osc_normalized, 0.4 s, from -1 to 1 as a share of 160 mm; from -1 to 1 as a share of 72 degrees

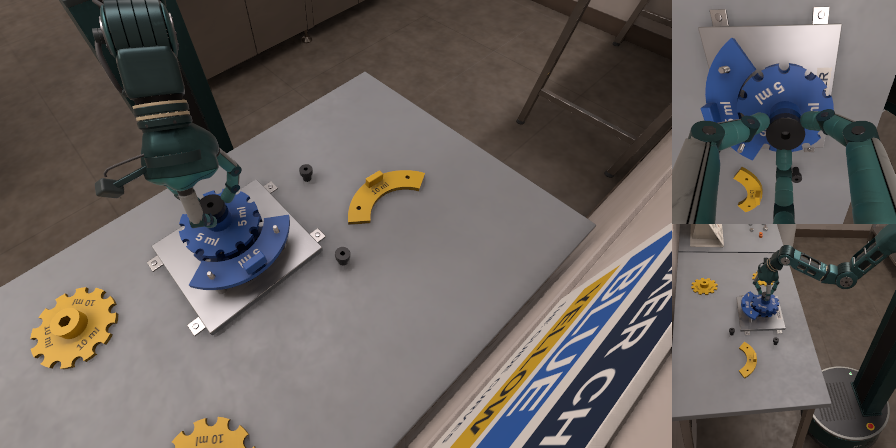R 555 -146 125, 0 0 -100, -86 52 0, 39, tips 0 -26 152, 25 14 152, -24 14 152. Base. Camera 931 -194 575, -42 32 -85, 65 76 -3

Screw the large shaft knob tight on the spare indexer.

[0.001, 0.005, -0.003, -0.001, 0.004, -0.491, 0.75, 0.000, 0.100, -0.052, -0.158, -0.092, -0.078, 0.136, -0.079, -0.078, 0.000, 0.000, 0.000]
